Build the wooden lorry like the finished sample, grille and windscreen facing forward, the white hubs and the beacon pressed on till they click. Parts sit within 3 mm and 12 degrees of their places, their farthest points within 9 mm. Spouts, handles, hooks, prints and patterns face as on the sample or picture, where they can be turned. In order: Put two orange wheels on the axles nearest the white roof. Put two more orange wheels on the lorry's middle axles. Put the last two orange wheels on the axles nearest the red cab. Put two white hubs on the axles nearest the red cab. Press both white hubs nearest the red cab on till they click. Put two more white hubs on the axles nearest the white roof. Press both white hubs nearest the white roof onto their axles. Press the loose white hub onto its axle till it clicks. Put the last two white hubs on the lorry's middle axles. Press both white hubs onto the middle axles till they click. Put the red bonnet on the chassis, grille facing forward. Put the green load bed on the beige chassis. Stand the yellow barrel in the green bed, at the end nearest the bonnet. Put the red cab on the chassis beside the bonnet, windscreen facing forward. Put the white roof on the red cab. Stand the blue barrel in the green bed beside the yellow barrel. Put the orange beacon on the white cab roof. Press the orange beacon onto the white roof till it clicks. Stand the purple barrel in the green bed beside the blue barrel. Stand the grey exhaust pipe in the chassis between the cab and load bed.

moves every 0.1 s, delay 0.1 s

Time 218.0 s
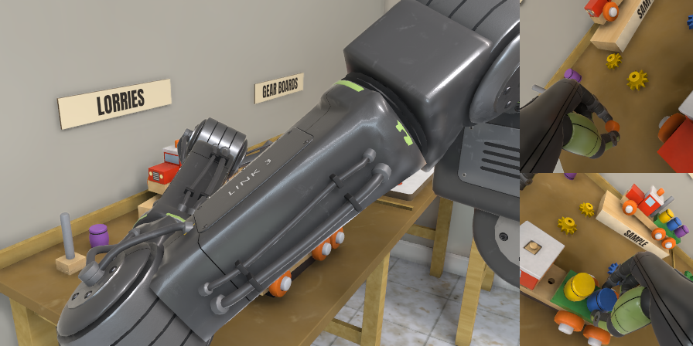C519 R518588453501600500419501558018t516524624i516568625m506545563r490543556l478542550e598539487 L470592422500600500558500418005t516467624i516440625m507455563r490457556l478458551e474554326

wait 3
R502500500
hold
hold
Rt500508498i500491498
Rt500503499i500497499
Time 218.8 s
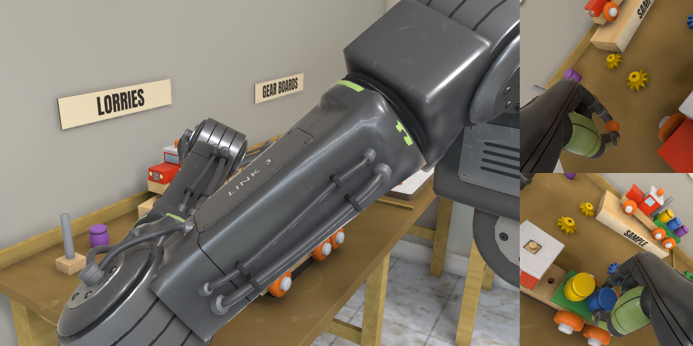C519 R518588453501600500419501558018t515524624i515569626m506545563r490543556l478542550e598539487 L470592422500600500558500418005t516467624i516440625m507455563r490457556l478458551e474554326

Rt500499500i500501500 Lt500488496
Rt500497500i501503500
Rt500495500i500505500
Rt500494500i500506500m500499505r500498504l501498504
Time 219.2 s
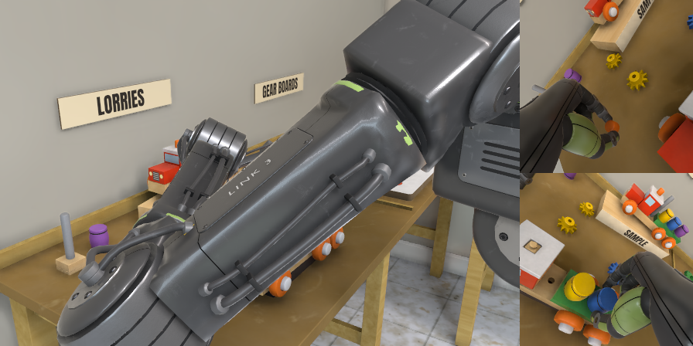C519 R518589453501600500419501558023t515521624i516572626m506545563r490543556l478542550e598539487 L470592422500600500558500418005t515467624i516440625m507455563r490457556l478458551e474554326

Rt500497500i500504500m500498507l501497504
Ri500501500m500498507r500498507l500499504
R501497500m500500506r500500504l500499502
R501491500m500500504r500500502l500500502
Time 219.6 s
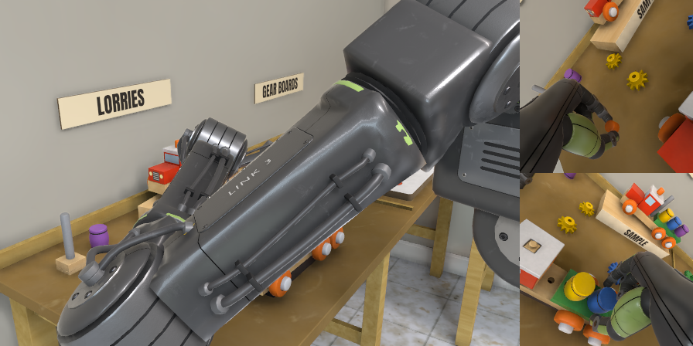C519 R518588453501600500419501558027t515518624i515576626m506543571r490541562l478540555e598539488 L470592422500600500558500418005t515467624i516440625m507455563r490457556l478458551e474554326

R501484501m500500503r500500502
R502474504l500500502
R504467509r500500502e503480509 L504496500500499500500
R508463520r500500502l501500502 L517485503500496500500
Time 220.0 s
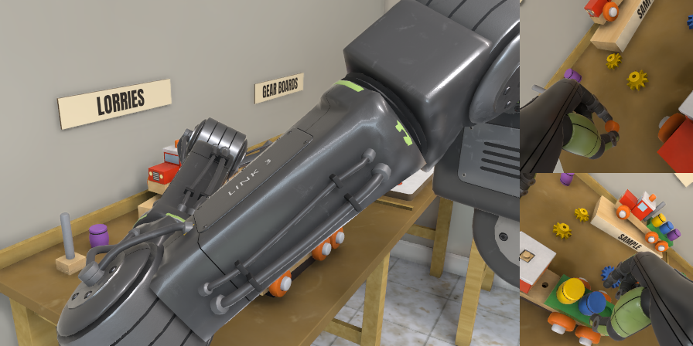C519 R518578455501600500419501558027t515518624i515576626m506543574r490541564l478539557e598533490 L470592422500600500558500419005t515467624i516440625m507455563r490457556l478458551e474554326

R512463531 L531472506500493500500
R515465537l501500502 L540465508499491501500
R515468538 L543464509499490501500
R512476532 L536471507499492500500
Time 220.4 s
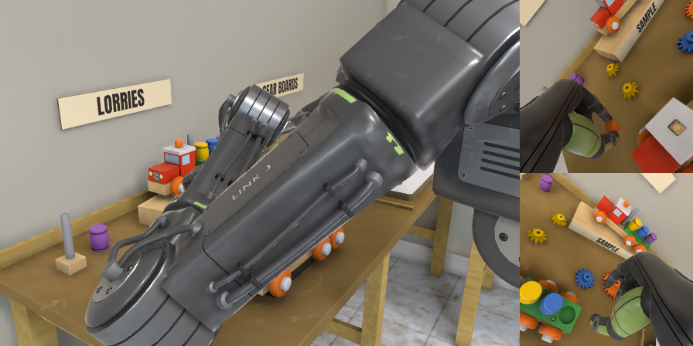C519 R524563470501600500419501558027t515518624i515576626m506543574r490541566l479539559e610523495 L485578425499600500568500427005t515467624i516440625m507455563r490457556l478458551e476560342

R508484523 L528480505499494500500
R507487518 L524484504499495500500e503501535
R506487517 L524485504500496500500e484477533
R504491511 L522499504500495500500e481473524
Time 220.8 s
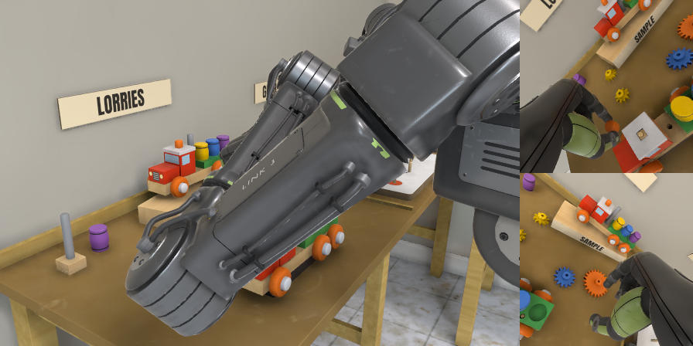C519 R527557480501600500418501558027t515518624i515576626m506543574r490541566l479539560e617519496 L497571427499600499574500432005t515467624i516440625m507455563r490457556l478458551e475558357

L517515502499495500500e496492513
R501499499 L512515501e505504505
L505505499500499499500
hold
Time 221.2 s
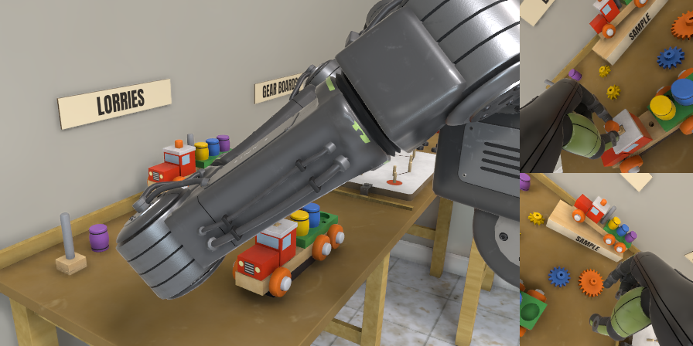C519 R528556481501600500419501558027t515518624i515576626m506543574r490541566l479539560e618519496 L502576428499600498577499436005t515467624i516440625m507455563r490457556l478458551e474556360

L500499499500500500500
Lt502489497
hold
R500499499
R499499498
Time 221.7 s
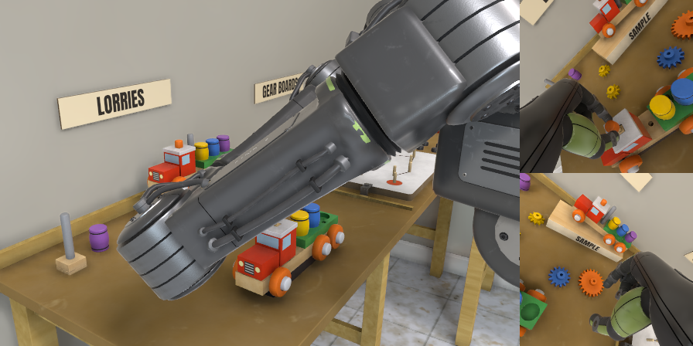C519 R527556481501600500419501558027t515518624i515576626m506543574r490541566l479539560e618519496 L502576428500600498577499436005t516467624i516440625m507455563r490457556l478458551e474556360

hold
hold
hold
L501503499
L501506499501500500500
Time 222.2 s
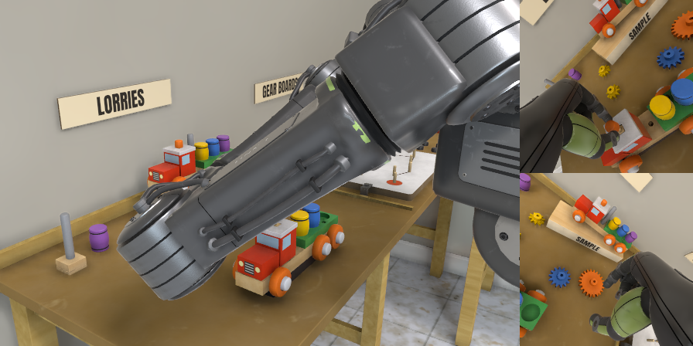C519 R527556481501600500419501558027t515518624i515576626m506543574r490541566l479539560e617519496 L502576428500600498577499436005t516467624i516440625m507455563r490457556l478458551e474556360

L500505499
L500503499
L500503499
L500502499
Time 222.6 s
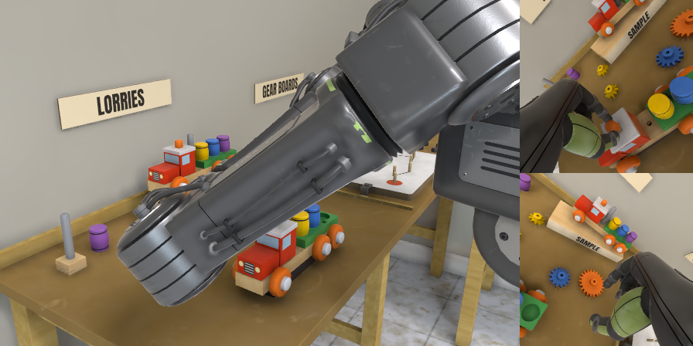C519 R527556481501600500419501558027t515518624i515576626m506543574r490541566l479539560e617519496 L502578428500600499577500436005t516467624i516440625m507455563r490457556l478458551e475557359

L501503499
L501503499
hold
L500500499
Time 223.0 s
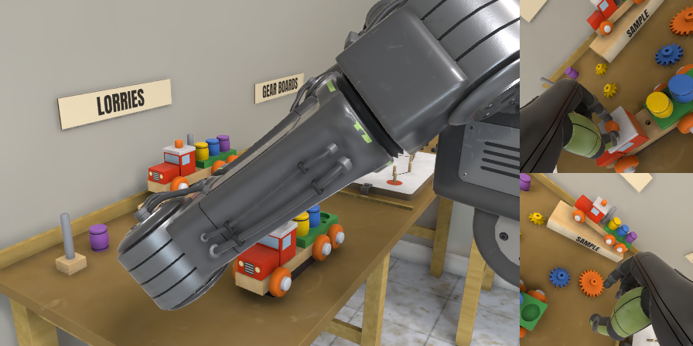C519 R527556481501600500419501558027t515518624i515576626m506543574r490541566l479539560e617519496 L502580428500600499577500436005t516467624i516440625m507455563r490457556l478458551e475558358

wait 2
Lt501494499i501505499
Lt500501500i500501500
Lt500502500i500498500
Lt500504500i500496500
Lt500506500i500493500m500500502r500501502l500501501
Lt500504500m500503504r500500504l501503503
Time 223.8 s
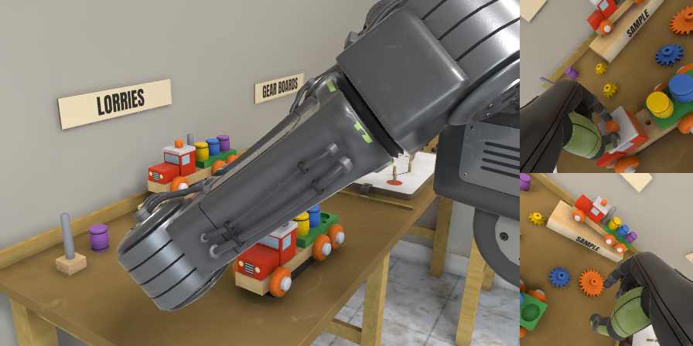C519 R527556481501600500419501558027t515518624i515576626m506543574r490541566l479539560e617519496 L502580428500600499577500436010t516471624i516437626m507455563r490457556l478458551e475558358

Lm500501507r500501504l501502505
Lm500501507r500503504
L501497500m499499506r500503504
L501494500m499500502r500501505l500499503
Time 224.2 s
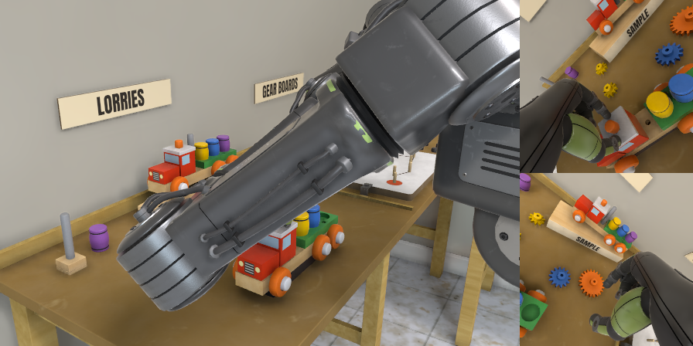C519 R527556481501600500419501558027t515518624i515576626m506543574r490541566l479539560e617519496 L502580428500600499577500436015t515474624i516432626m507457571r490459561l478461556e475558358

L501490499m500500502
L501487499m500499502r500500502l500500502
L501489500m500499502r500500501l500500501
L501494500
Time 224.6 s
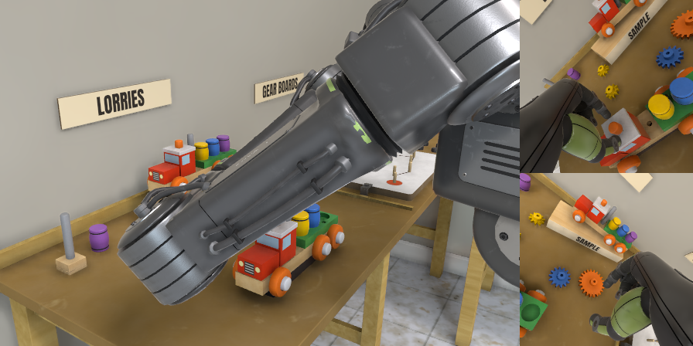C519 R527556481501600500419501558027t515518624i515576626m506543574r490541566l479539560e617519496 L502576428500600499577500436015t515474624i516432626m506457574r490460566l478460558e475557360

Ll501500501
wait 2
Lt500495500i500506500
hold
Lt500495500i500506500
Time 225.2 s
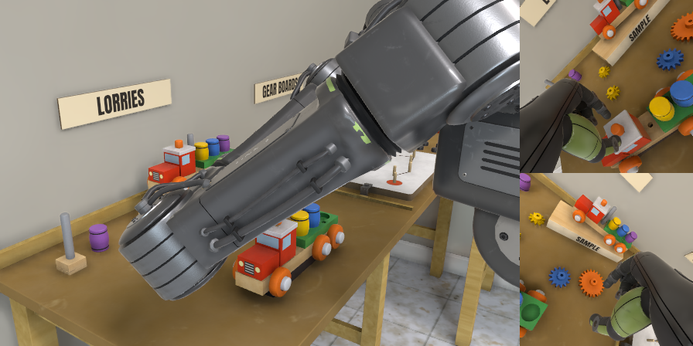C519 R527556481501600500419501558027t515518624i515576626m506543574r490541566l479539560e617519496 L502575429500600499577500436011t515472624i516434626m506456574r490460566l479460559e475557361

Lt499496500i500506500
Lt499496500i500506500
Lt500496500i501506500
Lt500495500
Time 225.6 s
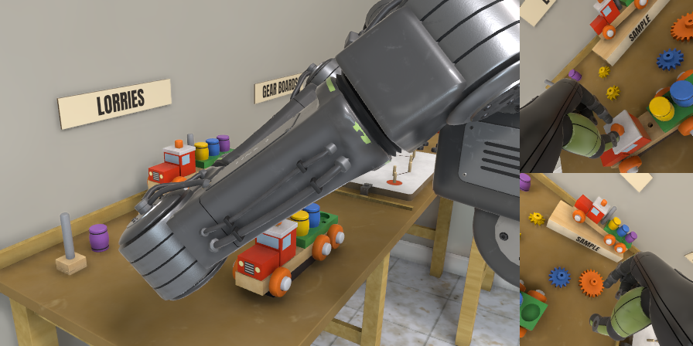C519 R527556481501600500419501558027t515518624i515576626m506543574r490541566l479539560e617519496 L502575429500600499577500436004t515467625i516441626m506456574r490460566l479460559e475557361

Lt501496499i501506498
Lt501485495i502515494m500500498r500500498l500500499
Lt500499500i500499500m500501500r499500500l500501500
Lr500500501
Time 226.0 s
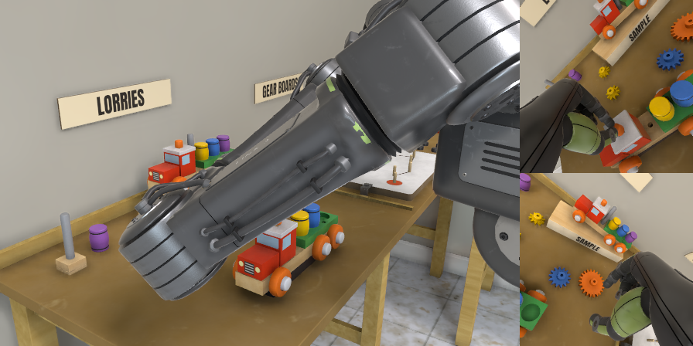C519 R527556481501600500419501558027t515518624i515576626m506543574r490541566l479539560e617519496 L502575429500600499577500436000t515460623i517449624m506456573r490460565l479460559e475557361

L500499499501500499500i499496501m500500501r500500501
L500500499
L500501499500500500500
L501502499
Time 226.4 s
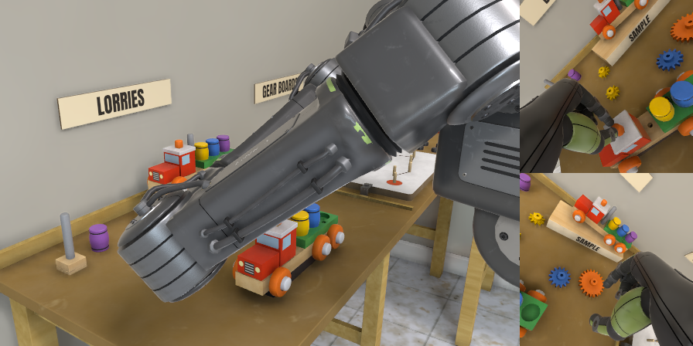C519 R527556481501600500419501558027t515518624i515576626m506543574r490541566l479539560e617519496 L502575429500600500577499436000t515462624i516445625m506457574r490460566l479461559e474557360

L501504499
L501506499
L501507499
L501509498
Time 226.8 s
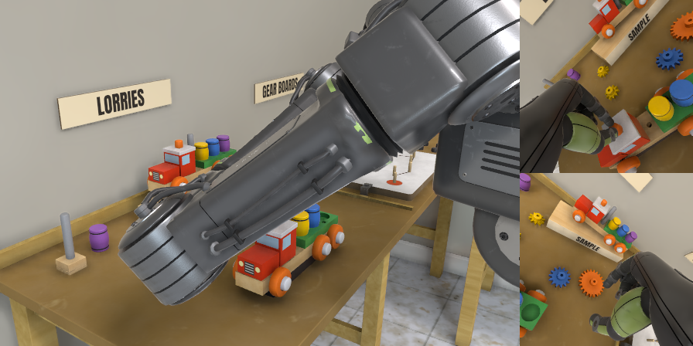C519 R527556481501600500419501558027t515518624i515576626m506543574r490541566l479539560e617519496 L502577429500600500577500436000t515462624i516445625m506456574r490460566l479461559e475557359

L501512498i500499501
L501515498t500499500
L502517497i500498501
L502519497
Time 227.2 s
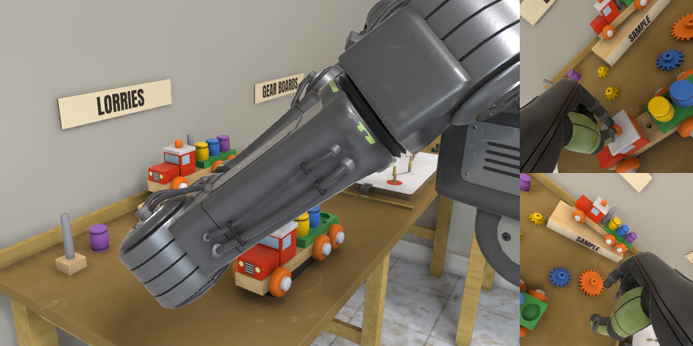C519 R527556480501600500419501558027t515518624i515576626m506543574r490541566l479539560e617519496 L502577429499600502577501436000t514462624i516446625m506456574r490460566l479461559e475557358

hold
Li499497501
hold
Lt501499500
L501514498i499496501
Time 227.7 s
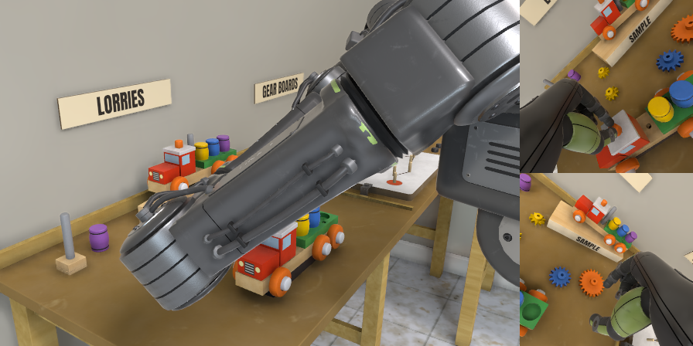C519 R528556480501600500419501558027t515518624i515576626m506543574r490541566l479539560e617519496 L502577429499600502577502436000t514462624i516446625m506456574r490460566l479461559e475558358

L501505498t502499501e498498501
L500499499
L500496499
L500491499t502500500e496494504
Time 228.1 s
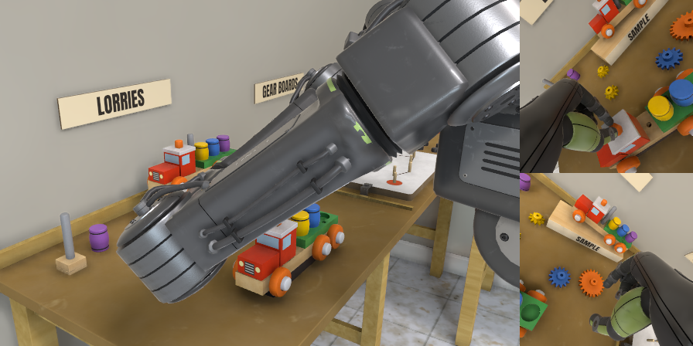C519 R527557481501600499419501558027t515518624i515576626m506543574r490541566l479539560e617519496 L502576429500600499577499436000t515461625i516442626m506456574r490460566l479461559e474557360

L501486498i500501500e489483508
L501487498t499501500i500502500e487480508
L500493499e493488504
Li500502499
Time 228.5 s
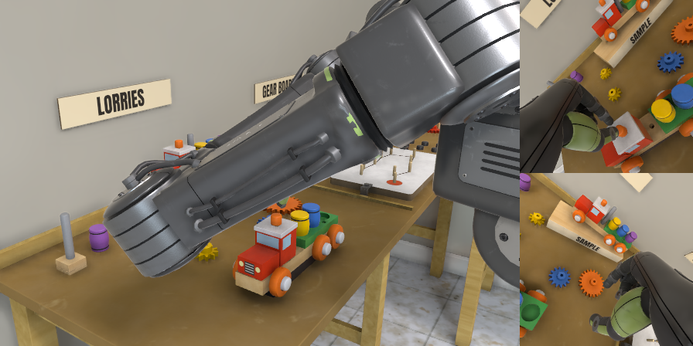C519 R527556481501600500419501558027t515518624i515576626m506543574r490541566l479539560e617519496 L502572429500600499577500436000t516462625i516444626m506456574r490460566l479461559e470550363

Lt499500499
L501499499
L500495499t500510500i499489500e496494502
L499488500t500523500i499477500e491483506
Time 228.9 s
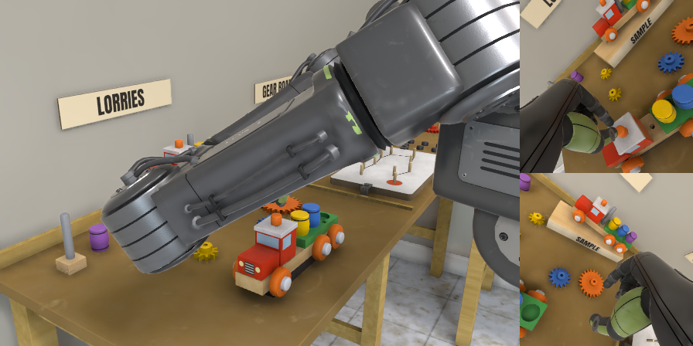C519 R527556481501600500419501558027t515518624i515576626m506543574r490541566l479539560e617519496 L502571429500600499577499436000t515464624i516443625m506456574r490460566l479461559e470549363

L489486503e485473502
Re501497500 L474488508500499500500e482470492
L460494512500497500500e485477483
L452500515e490485480
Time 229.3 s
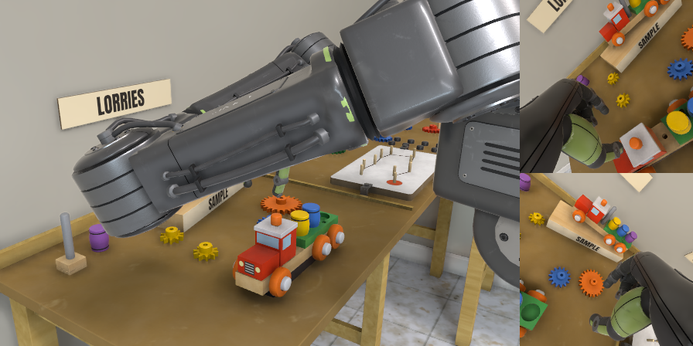C519 R527556481501600500419501558027t515518624i515576626m506543574r490541566l479539560e617518496 L491567432500600499578499438029t515484624i515422625m506456574r490460566l479461559e463538360

L448505516500498500500e493491482
L448507516501497500500e495494486
L448509517501497500500e498498492
L449511517501497500500e501503497
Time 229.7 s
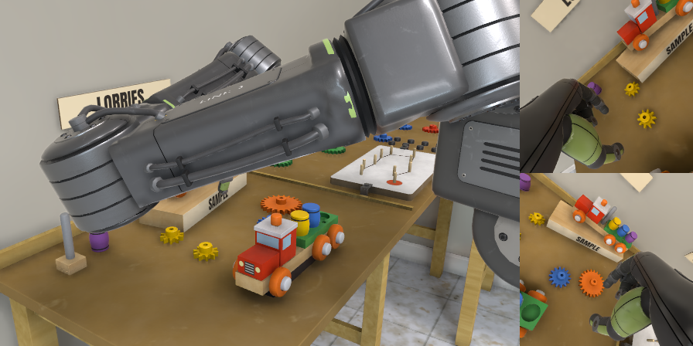C519 R527556481501600500419501558027t515518624i515576626m506543574r490541566l479539560e617518496 L468570440501600499580499441030t515485624i515422625m506456574r490460566l479461559e461535354

L449512516500497501500
L450513516500498501500
L450514517501498501500
L450516516501497501500
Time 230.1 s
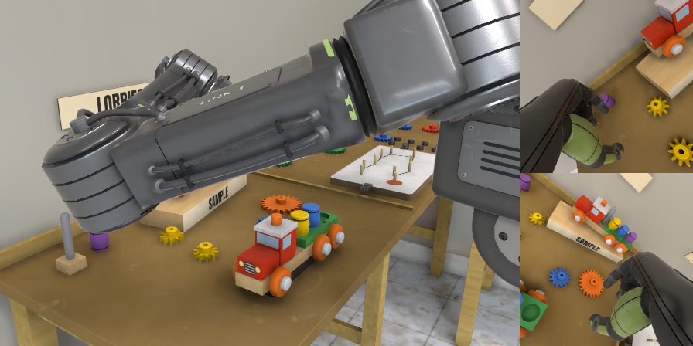C519 R527556481501600500419501558027t515518624i515576626m506543574r490541566l479539560e617518496 L445576447501600499583499444030t515485624i515422625m506456574r490460566l479461559e461536357

L451518516501497501500
L452520516501498501500
L459524514500498501500
L470528511500498501500
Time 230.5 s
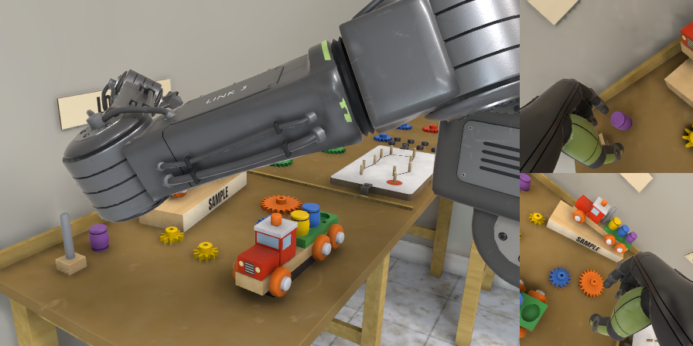C519 R527556481501600500419501558027t515518624i515576626m506543574r490541566l479539560e617518496 L424586453501600499585499447030t515485624i515422625m506456574r490460566l479461559e464537366

L483524506
L494512502
hold
hold
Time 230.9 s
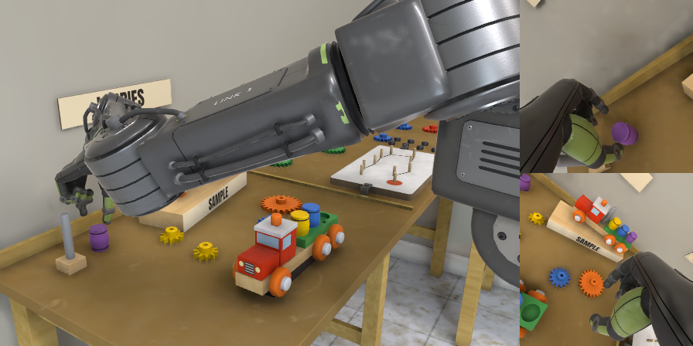C519 R527556481501600500419501558027t515518624i515576626m506543574r490541566l479539560e617518496 L419592455500600499585499448030t515485624i515422625m506456574r490460566l479461559e465538370

hold
hold
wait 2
L502499499
hold
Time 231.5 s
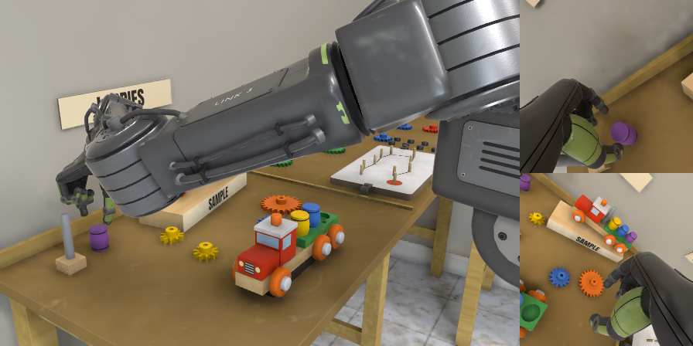C519 R527556481501600500419501558027t515518624i515576626m506543574r490541566l479539560e618518496 L419592455500600499585500448030t515485624i515422625m506456574r490460566l479461559e466538370

L501499499
hold
L501501500
L502512499
L502523498500499500500e504506504
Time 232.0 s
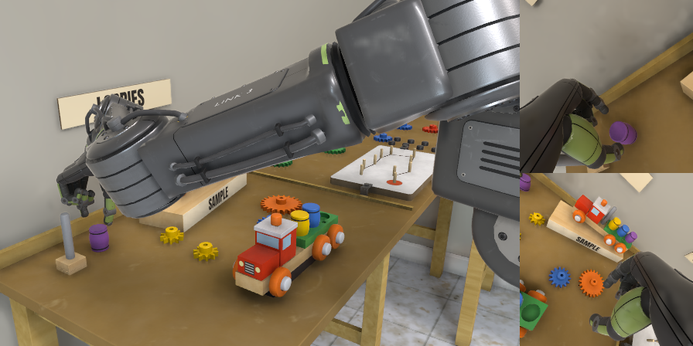C519 R527556481501600500419501558027t515518624i515576626m506543574r490541566l479539560e617518496 L420595455500600499585499448030t515485624i515422625m506456574r490460566l479461559e466539370

L502523499
L501515499
L501506499
hold
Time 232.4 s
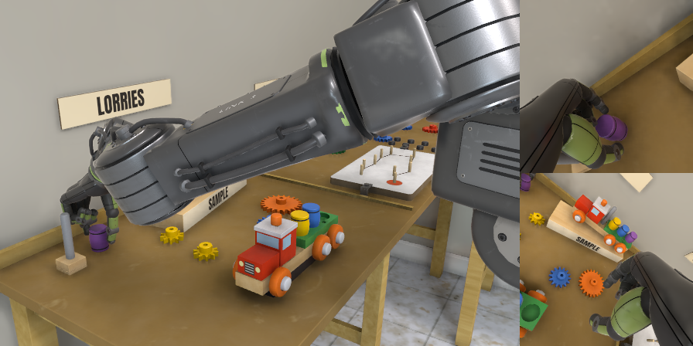C519 R527556481501600500419501558027t515518624i515576626m506543574r490541566l479539560e617518496 L420602455500600499586499449030t515485624i515422625m506456574r490460566l479461559e467541371

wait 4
L500498499
hold
hold
hold
Lt500494500i500505500
hold
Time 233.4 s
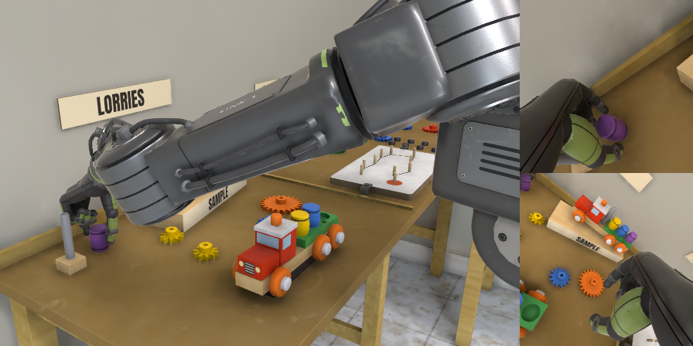C519 R527556481501600500419501558027t515518624i515576626m506543574r490541566l479539560e617518496 L420602455500600499586500449028t515483624i515423625m506456574r490460566l479461559e467541371

Lt500494500i500505500
Lt500496500i500504500
Lt500497500i500504500
Lt500497500i500504500
